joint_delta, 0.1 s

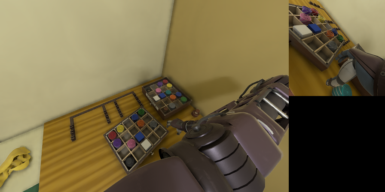R joints 23 93 -101 127 -47 -33 116, 206 -314 926, -1 1 -100, 97 25 0, 61, tips 13 3 105, 20 77 105, 6 76 105, -8 34 56, -18 33 50. Torso joints 828. Base. Camera 114 -43 1549, 54 -32 -78, -52 -85 0

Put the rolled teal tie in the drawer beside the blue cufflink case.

R488487485523591350578501t500500500i500499499r500499500l500500500 B500500500
